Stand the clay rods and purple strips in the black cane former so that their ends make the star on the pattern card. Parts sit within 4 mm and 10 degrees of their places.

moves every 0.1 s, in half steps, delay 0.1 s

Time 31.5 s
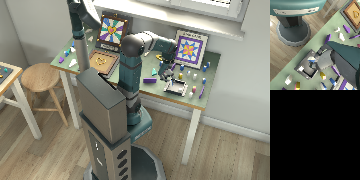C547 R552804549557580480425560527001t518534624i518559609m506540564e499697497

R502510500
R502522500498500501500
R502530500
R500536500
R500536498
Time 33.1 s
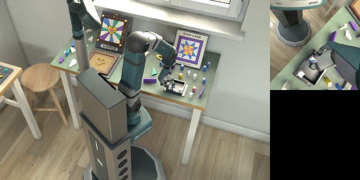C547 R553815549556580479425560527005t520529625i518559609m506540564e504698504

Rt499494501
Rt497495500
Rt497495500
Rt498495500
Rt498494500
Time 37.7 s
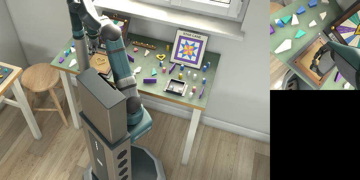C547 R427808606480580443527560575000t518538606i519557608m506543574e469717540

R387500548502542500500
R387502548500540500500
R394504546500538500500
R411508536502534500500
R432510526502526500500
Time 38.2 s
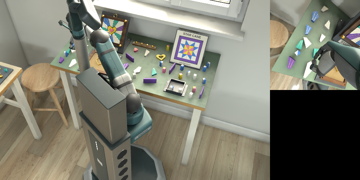C547 R398808619462580453552560560000t518538606i519557608m506544574e454736551

R459510517502516500500
R479510511502508500500
R493504504
hold
R500500500
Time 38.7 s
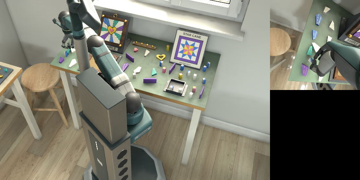C547 R390810622457580458558560555000t518538606i519557608m506544574e450743554

hold
Rt500498507m499496495
Rt500500508m499499492
Rt500498508m499499492
Rt499494508m500499494
Rt499492507
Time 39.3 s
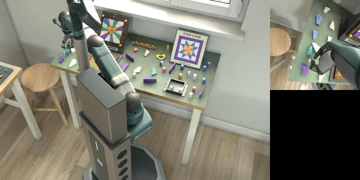C547 R390810622457580458558560555000t518536614i519557608m505542567e450743554

Rt499493505
Rt499495503
Rt499497502
Rt499498502
Rt499498502
hold
Rt500498501
hold
Rt501498500
R500508498
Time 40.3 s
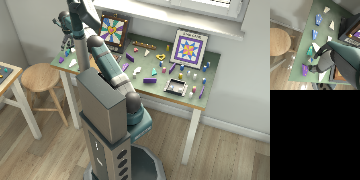C547 R390810622457580458558560555010t516523624i519557608m506540564e450743554

R500516498t500498500
R500526498500498500500t500499500
R499532498t499500500
R499528498
R497518497
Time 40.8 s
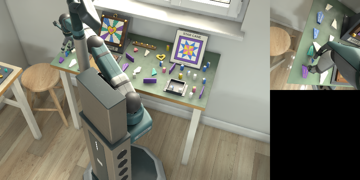C547 R389816622457580458557560556012t516522624i519557608m506540564e450744554

R499508498
R499502498
hold
hold
hold
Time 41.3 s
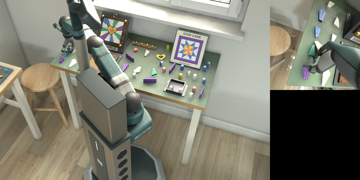C547 R389818622457580458557560556012t515522624i519557608m506540564e449744554

Rt500498500
Rt500507500
hold
Rt500507500
Rt500507499
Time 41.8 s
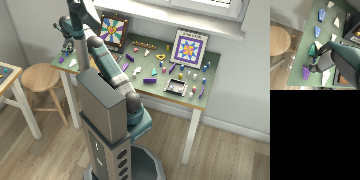C547 R389818622457580458557560556007t515526624i519557608m506540564e449744554

Rt500507499
Rt501507499
Rt502507499
Rt502507499
Rt502507499
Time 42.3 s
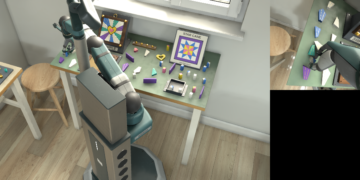C547 R389818622457580458557560556002t515532624i519558608m506540564e449744554

hold
hold
R500498500
R500492500
R500478500
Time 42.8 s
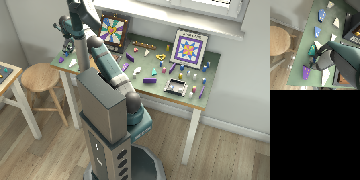C547 R389817622457580458557560556001t516533624i519559609m506540564e450744554

R500462498
R510450494500496500500
R521446491500492500500
R546454482500484500500
R566468473500476500500
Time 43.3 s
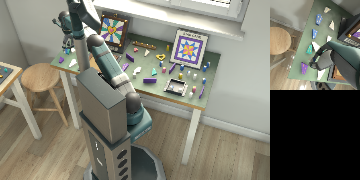C547 R392807620458580457555560558001t517534624i518560609m506540564e453736551

R590482462500468500500
R603492457498462500500
R610498455498460500500
R612500455498458500500
R610500453500458500500
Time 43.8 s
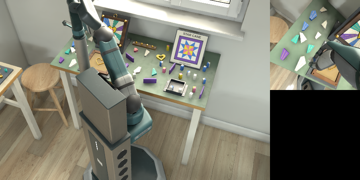C547 R417804609474580446535560572001t517534624i518560609m506540564e468717540

R608500453500458500500
R608498453498460500500
R610498455498460500500
R608500454498458500500
R608500453498458500500
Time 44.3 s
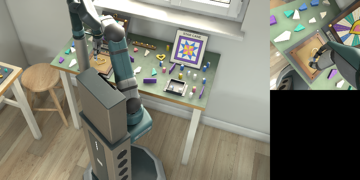C547 R447804596495580440506560580001t517534624i518560609m506540564e481706528

R608498453500458500500
R608498453500458500500
R609498451498460500500
R608500453498460500500
R608500453498458500500
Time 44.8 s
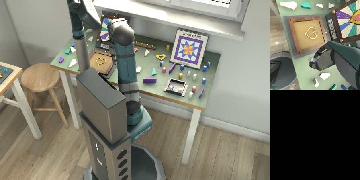C547 R476804583517580443477560577001t517534624i518560609m506540564e491700515

R608498453500458500500
R609498451500458500500
R609498451498460500500
R607500450498460500500
R607500450500458500500
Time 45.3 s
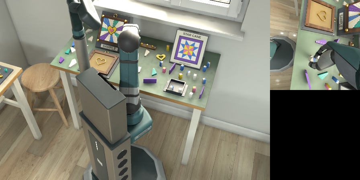C547 R505804570537580453451560563000t517534624i518560609m506540564e496697503

R609498451500458500500
R611498451500458500500
R609500451498460500500
R607498452500460500500
R593500457500466500500
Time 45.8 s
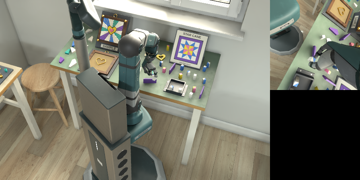C547 R534804557552580469432560541000t517535624i518559609m506540564e497697496

R577500465500472500500
R551502477500482500500
R530500489500490500500
R513500497
R506500499500498500500
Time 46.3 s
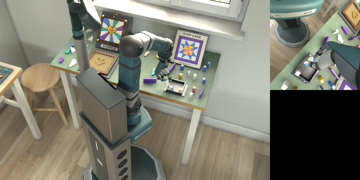C547 R548804550557580480425560528000t517535624i518559609m506540564e498697496

R502500500
hold
hold
R498502500
R498508501498502501500
R498516501
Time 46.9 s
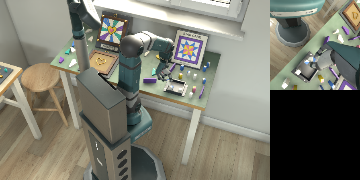C547 R548805550557580480425560527000t517535624i518559609m506540564e498697497

R500522500
R503520497
R507516498
R511512497
R514510495
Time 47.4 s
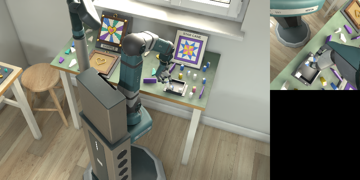C547 R549810550556580479425560527000t517535624i518559609m506540564e501697500

R518510494
R520510493
R525506492
R525502492
R522500493
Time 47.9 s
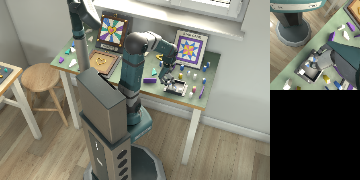C547 R554812548556580479425560527000t517535624i518559609m506540564e503698502

R516500494
hold
R500500500
R488502505
R480504507
